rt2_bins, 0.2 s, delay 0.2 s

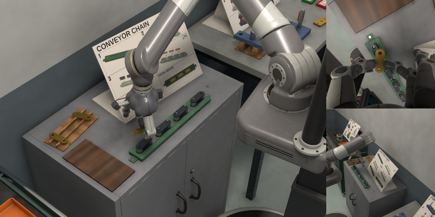R 456 201 92, 1 0 -100, 80 -60 1, 16, tips 0 -23 159, 30 96 176, 0 16 161, -30 95 176. Base. Camera -189 1139 1210, 38 -63 -67, -85 -52 0

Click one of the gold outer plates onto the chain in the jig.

0 121 95 122 129 129 157 253 128 128 128 128 128 128 128 128 128 128 128 128 128 128 128
